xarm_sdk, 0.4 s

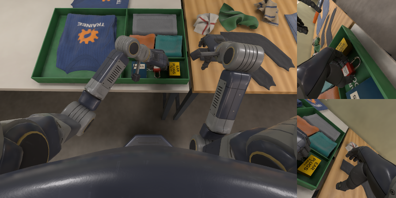R 462 -219 148, 18 -1 -98, 98 -1 18, 83, tips 15 -2 124, 21 96 126, 4 96 125, -12 97 121, -28 97 106. L 487 -43 22, 30 0 -95, 2 100 0, 33, tips 16 -22 124, 21 -70 125, 4 -70 125, -12 -68 122, -28 -67 109. Base. Head 0 69. Camera 89 0 632, 36 0 -93, 0 -100 0
right.set_servo_cartesian([462.3, -219.0, 147.9, 169.9, 0.3, 89.2])
right.set_gripper_position(739)
right.move_thumb(14.7, -2.4, 124.3)
right.move_index(21.3, 96.2, 125.6)
right.move_middle(4.1, 96.0, 125.3)
right.move_ring(-12.3, 96.5, 121.4)
right.move_little(-27.8, 96.6, 106.3)
left.set_servo_cartesian([486.9, -42.6, 22.4, 180.0, 17.3, 178.9])
left.set_gripper_position(292)
left.move_thumb(16.0, -21.7, 124.3)
left.move_index(20.7, -69.8, 125.0)
left.move_middle(3.7, -69.6, 125.1)
left.move_ring(-12.1, -68.0, 121.7)
left.move_little(-27.5, -66.8, 109.4)
base.move(0.0, 0.0, 0.0)
head.move(-0.1, 68.7)

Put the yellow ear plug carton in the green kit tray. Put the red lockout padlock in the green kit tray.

right.set_servo_cartesian([462.2, -219.0, 147.9, 169.9, 0.2, 89.2])
right.set_gripper_position(738)
right.move_thumb(14.5, -2.3, 124.3)
right.move_index(21.2, 95.4, 125.6)
right.move_middle(4.3, 95.9, 125.8)
right.move_ring(-12.2, 96.7, 121.4)
right.move_little(-27.8, 96.8, 106.4)
left.set_servo_cartesian([486.6, -41.7, 18.2, 180.0, 16.7, 178.9])
left.set_gripper_position(284)
left.move_thumb(15.8, -20.7, 124.3)
left.move_index(20.7, -70.9, 125.0)
left.move_middle(3.6, -70.6, 125.1)
left.move_ring(-12.1, -69.1, 121.7)
left.move_little(-27.5, -67.8, 109.4)
